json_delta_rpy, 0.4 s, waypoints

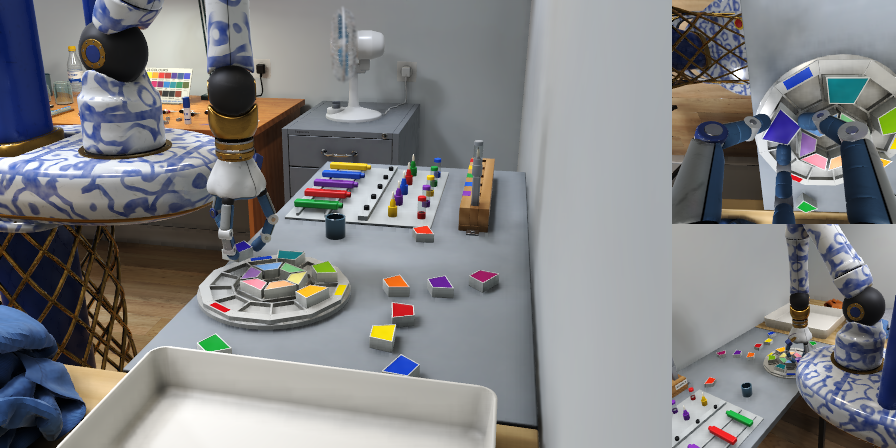R 307 -96 841, -2 2 -100, 87 -48 -3, 35, tips 0 -25 145, 23 13 145, -22 12 146. Base. Camera 716 -1038 1253, -24 91 -35, 97 25 -1

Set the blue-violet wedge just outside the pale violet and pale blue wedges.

{"arm": {"position": {"x": 0.6, "y": 0.1, "z": -2.0}, "rotation": {"roll": 0.0, "pitch": -0.1, "yaw": 0.2}, "grip": 0.14, "thumb": {"thumb_x": 0.0, "thumb_y": 0.1, "thumb_z": -0.3}, "index": {"index_x": -2.7, "index_y": -0.5, "index_z": -0.4}, "middle": {"middle_x": 2.7, "middle_y": -0.8, "middle_z": -0.6}}, "base": {"forward": 0.0, "left": 0.1, "turn_left": 0.0}}
